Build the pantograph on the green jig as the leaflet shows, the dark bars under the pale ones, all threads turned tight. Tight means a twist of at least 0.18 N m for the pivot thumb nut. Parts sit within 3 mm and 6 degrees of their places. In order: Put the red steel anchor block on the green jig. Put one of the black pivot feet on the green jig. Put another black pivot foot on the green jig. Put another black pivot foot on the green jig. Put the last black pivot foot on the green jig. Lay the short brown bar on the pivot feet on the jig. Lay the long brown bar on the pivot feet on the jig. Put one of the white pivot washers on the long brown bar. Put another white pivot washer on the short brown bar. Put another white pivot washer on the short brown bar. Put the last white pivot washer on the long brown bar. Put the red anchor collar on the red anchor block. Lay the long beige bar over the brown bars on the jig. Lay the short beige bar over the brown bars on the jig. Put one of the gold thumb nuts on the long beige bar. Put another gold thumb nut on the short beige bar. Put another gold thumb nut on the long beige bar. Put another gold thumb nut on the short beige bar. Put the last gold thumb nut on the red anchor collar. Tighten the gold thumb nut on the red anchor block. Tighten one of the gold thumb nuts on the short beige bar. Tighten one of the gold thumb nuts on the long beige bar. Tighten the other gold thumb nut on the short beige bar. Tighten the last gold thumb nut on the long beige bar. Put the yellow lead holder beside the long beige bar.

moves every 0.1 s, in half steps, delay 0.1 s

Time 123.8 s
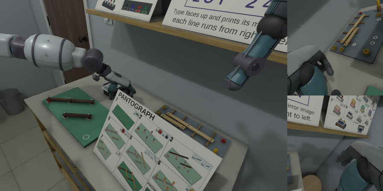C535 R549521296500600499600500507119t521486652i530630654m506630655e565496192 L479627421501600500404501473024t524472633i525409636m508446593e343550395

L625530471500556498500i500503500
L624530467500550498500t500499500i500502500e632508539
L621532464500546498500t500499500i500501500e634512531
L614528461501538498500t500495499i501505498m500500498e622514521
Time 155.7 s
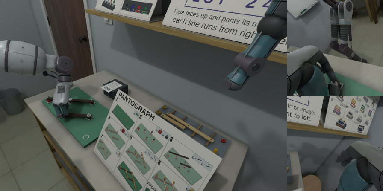C535 R549521296500600500600500507119t521486652i530630654m506630655e565495192 L408643404502600498481503598005t524461634i527427636m509445581e319548378

Lt500503500i499494500m500501505
Lt500506500i499491499m500500507
Lt501507500i499491500m500500508
Lt500504500i499494500m500500506
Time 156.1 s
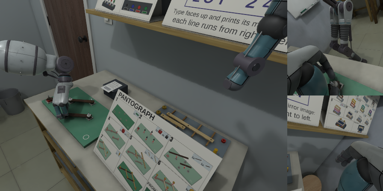C535 R549521296500600500600500507119t521486652i530630654m506630655e565495192 L407643404502600498481502598013t524466634i526419635m509446587e319548378

Lm500500504
L500496500
L500484500
L504470501m500500501
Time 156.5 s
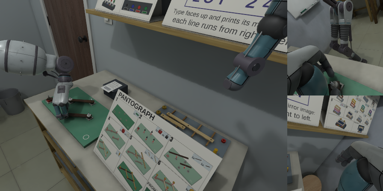C535 R549521296500600500600500507119t521486652i530630654m506630655e565495192 L408643404502600498481502598018t524469634i525415635m509446592e319548378

L521462510
L541460519
L575468532
L602476540
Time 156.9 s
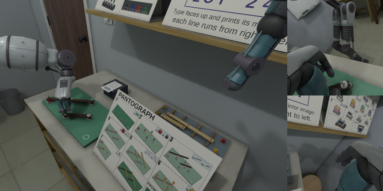C535 R549521296500600500600500507119t521486652i530630654m506630655e565495192 L413635406502600498481502598018t524469634i525415635m509446593e321548380

L621486542
L625492537
L628498530
L628500522
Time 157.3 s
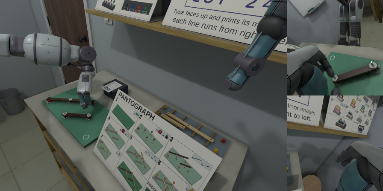C535 R549521296500600499600500507119t521486652i530630654m506630655e565495192 L438632414501600497481503598018t524469634i525415635m509446593e339550393

L628502513e605508546
L630504505e612504542
L630504495
L630506484
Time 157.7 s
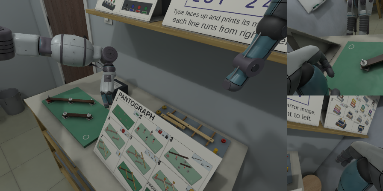C535 R549521296500600499600500507119t521486652i530630654m506630655e565496192 L464633416501600497481503598018t524469634i525415635m509446593e362553403

L628510475
L626510467e606508516
L624510459e603506511
L620510452e600506506
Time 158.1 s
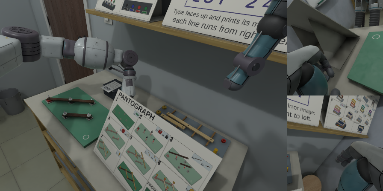C535 R549521296500600499600500507119t521486652i530630654m506630655e565496192 L491634411501600497481503598018t524469634i525415635m509446593e385555407

L618512444e601510501
L616510442e600510497
L613512437e595512493
L610510434502500500500e596512488
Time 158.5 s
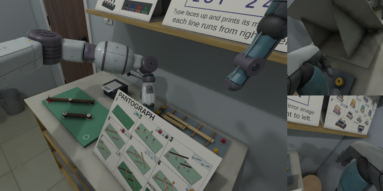C535 R549521296500600499600500507119t521486652i530630654m506630655e565496192 L515636400501600497481503598018t524469634i525415635m509446593e406556408

L609510428e597510484
L606512424e596510480
L605510420e591510475
L600508417e590510471
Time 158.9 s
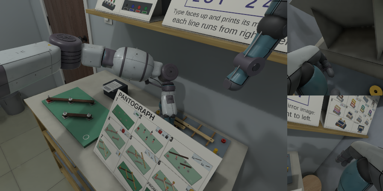C535 R549521296500600499600500507119t521486652i530630654m506630655e565496192 L537638385500600498481502598018t524469634i525415635m509446593e427559405

L594506419e587508470
L583506425e577506470
L562502440e556506475
L542500460e535502482
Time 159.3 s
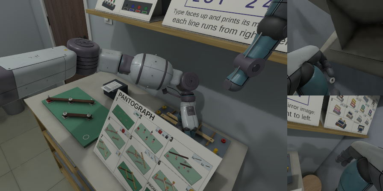C535 R549521296500600499600500507119t521486652i530630654m506630655e565496192 L556640369500600498481502598018t524469634i525415635m509446593e446560398

L518500479
L504502493
hold
hold
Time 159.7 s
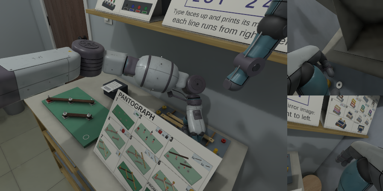C535 R549521296500600499600500507119t521486652i530630654m506630655e565496192 L560639365501600498481502598018t524469634i525415635m509446593e451561395

L502512491
L504524483
L503534479
L503536485
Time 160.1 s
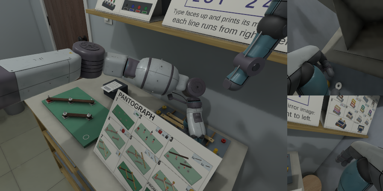C535 R549521296500600500600500507119t521486652i530630654m506630655e565496192 L560643362501600498481502598018t524469634i525415635m509446593e451562395

L502536491
L501530498e505510497
L500520500
L500514500
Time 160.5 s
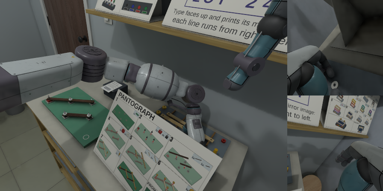C535 R549521296500600499600500507119t521486652i530630654m506630655e565496192 L561649361501600498481502598018t524469634i525415635m509446593e453566394

L500506500
Lt500499499
hold
hold
Lt500497500i500503500
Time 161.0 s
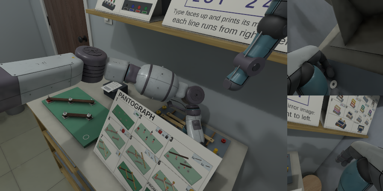C535 R549521296500600500600500507119t521486652i530630654m506630655e565496192 L561650361501600498481502598017t524468633i525416635m509446593e453566394

Lt500496500i500505500
Lt500496500
Li500504500
Lt500498500i500504500
Li500504501
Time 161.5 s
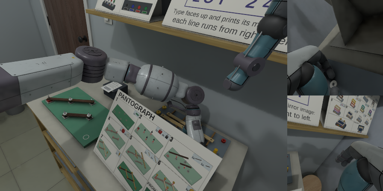C535 R549521296500600500600500507119t521486652i530630654m506630655e565496192 L561650361501600498481502598010t524464633i526420635m509446593e453566394

Lt500498500i500504501
Lt500497501i500504501
Lt500497500i500505500
Lt500496500i500505500
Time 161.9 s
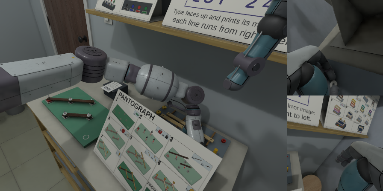C535 R549521296500600500600500507119t521486652i530630654m506630655e565496192 L561650361501600498481502598005t524462633i527426635m509446593e453566394

Lt500500499i500501500
Lt501498499i501502499m500500498
Lt501497498i501503498m500501496
Lt501495499
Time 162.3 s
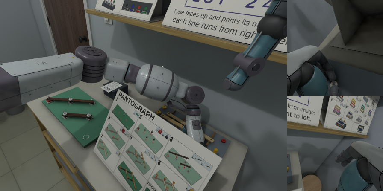C535 R549521296500600500600500507119t521486652i530630654m506630655e565496192 L561650361501600498481502598004t524461633i527427635m509446592e453566394

Li500504499m500500496
Lm500500496
Lm500500496
Lt501496498m500500496
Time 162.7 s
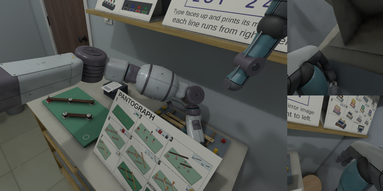C535 R549521296500600500600500507119t521486652i530630654m506630655e565496192 L560650361501600498481502598004t524461634i527427635m509446587e453566394

hold
L500496500m500499497
L499482502
L489466513
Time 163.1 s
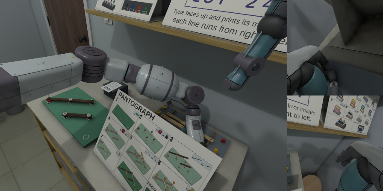C535 R549521296500600500600500507119t521486652i530630654m506630655e565496192 L560650361501600498481502598004t524461634i527427636m509446583e453566394

L468456530500498500500
L442458550e435470531
L417464568500496500500e414472538
L403470578498496500500e398476538
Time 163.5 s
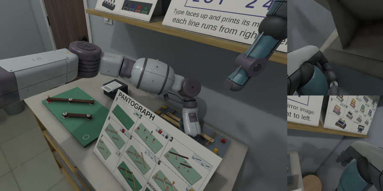C535 R549521296500600500600500507119t521486652i530630654m506630655e565496192 L554642366501600499480502598004t524461634i527427636m509445582e445562398

L396478582498494500500e393484535
L397478579499494502500e396484528
L394482576500494502500e392486523
L393480572500494502500e395486518
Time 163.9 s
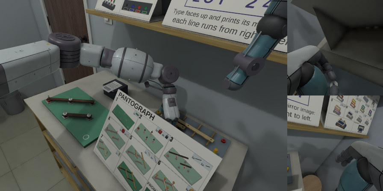C535 R549521296500600500600500507119t521486652i530630654m506630655e565496192 L536637381502600498477502597004t524461634i527427636m509445582e423558405

L389480569499494502500e394486512
L386480567499494502500e393486506
L386480565500494500500e394486502
L385484561500494502500e392490496
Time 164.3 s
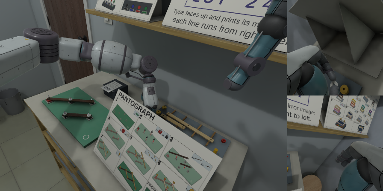C535 R549521296500600500600500507119t521486652i530630654m506630655e565496192 L511633397501600498472502596004t524461634i527427636m509445582e401555408

L384488560499492502500e395492491
L382488558499492502500e398492486
L382492558499492502500e404492483
L382496556500492502500e405494479
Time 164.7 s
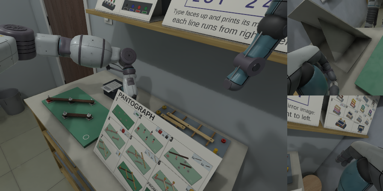C535 R549521296500600500600500507119t521486652i530630654m506630655e565496192 L487630410502600498467502594004t524461634i527427636m509445582e378553407

L382502558500492502500e413498477
L382506558500492502500e416496474
L382512558499492502500
L388518557499494502500
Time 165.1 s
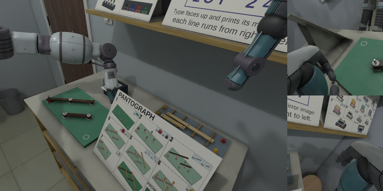C535 R549521296500600500600500507119t521486652i530630654m506630655e565496192 L463630422501600499461502592004t524461634i527427636m509445582e359552402

L394522555500494502500
L413522549500494502500
L436518535
L466512520500498500500
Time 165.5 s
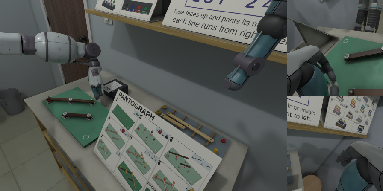C535 R549521296500600500600500507119t521486652i530630654m506630655e565496192 L441634433501600498457502590004t524461634i527427636m509445582e347552397

L486506509
hold
hold
hold
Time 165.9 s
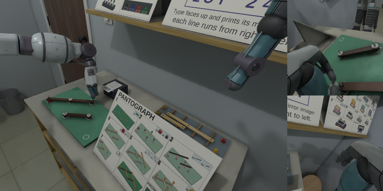C535 R549521296500600500600500507119t521486652i530630654m506630655e565496192 L436635436502600498456503590004t524461634i527427636m509445582e345552396

L497502495507500503500
L493504489512500506500
L493506487513500505500
L493508489512500506500
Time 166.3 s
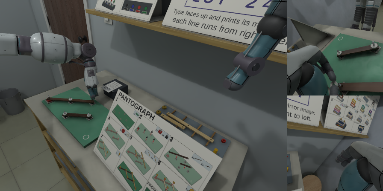C535 R549521296500600499600500507119t521486652i530630654m506630655e565496192 L435636435499600502456498590004t524461634i527427636m509445582e344552395

L496512491514500507500
L501514494516500509500
L501514498512500506500
L501514498
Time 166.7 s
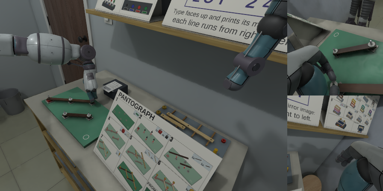C535 R549521296500600500600500507119t521486652i530630654m506630655e565496192 L434638433494599512456487589004t524461634i527427636m509445582e341552394

L500512500
L500512500
L500512502491500496500
L499514504481500490500
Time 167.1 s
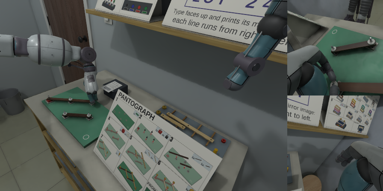C535 R549521296500600500600500507119t521486652i530630654m506630655e565496192 L435641433494599514456485589004t524461634i527427636m509445582e341552394

L497510505476500487500
L497508505477500489500
L499504502486500493500
hold
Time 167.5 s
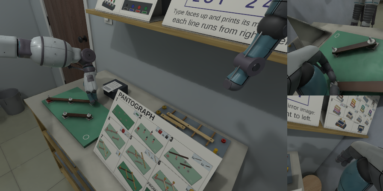C535 R549521296500600500600500507119t521486652i530630654m506630655e565496192 L435643433501600500456501590004t524461634i527427636m509445582e344553395

hold
hold
hold
Lt501497499i501503498m500500499
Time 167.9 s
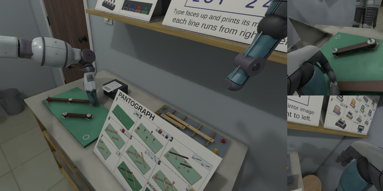C535 R549521296500600500600500507119t521486652i530630654m506630655e565496192 L434643433502600498456503590004t524461634i527427636m509445582e345553396

Lt500499500i500501500m500500499
Lt500501500i500499500m500500501
Lm500500501
Lt500502500i500498500
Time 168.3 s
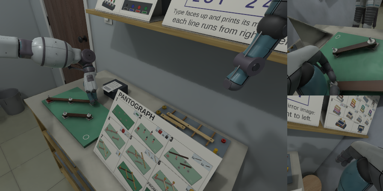C535 R549521296500600500600500507119t521486652i530630654m506630655e565496192 L434643433502600498456503590004t524461634i527427636m509445581e345553396

Lt500503500i499494500m500501504
Lt500506500i499491499m500500507
Lt501507500i499491500m500500508
Lt500504500i499494500m500500506
